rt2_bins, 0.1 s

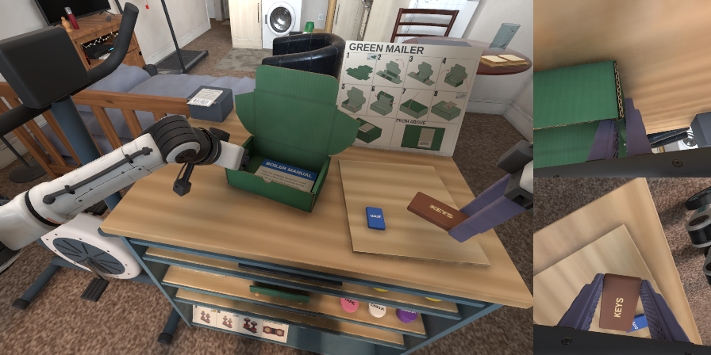R 434 -323 77, 11 14 -99, -78 63 0, 54. L 629 115 31, 68 -25 -69, 34 94 0, 9. Base. Head 5 44. Camera 151 7 431, 72 6 -69, 9 -100 0

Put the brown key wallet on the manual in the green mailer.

0 128 128 128 128 128 128 184 128 128 128 128 128 128 239 128 128 128 128 128
